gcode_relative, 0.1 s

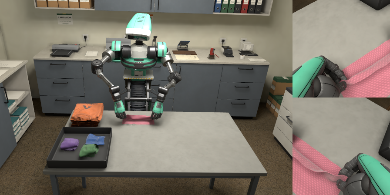R 601 -108 48, -34 23 -91, 94 16 -31, 0, tips 14 46 121, 19 57 126, 4 54 125, -13 50 122, -28 53 109. L 603 101 48, -33 -24 -91, -94 14 31, 0, tips 16 -46 122, 22 -59 126, 4 -54 124, -13 -51 122, -27 -53 110. Base. Camera 2249 -38 1012, -90 5 -44, 4 100 3

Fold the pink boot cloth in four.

T1 G91 G1 X3.3 Y-0.1 Z-3.1 A-0.2 B1.8 C0.0 S0.0
T2 G91 G1 X2.8 Y0.0 Z-3.5 A0.0 B1.6 C0.0 S0.1
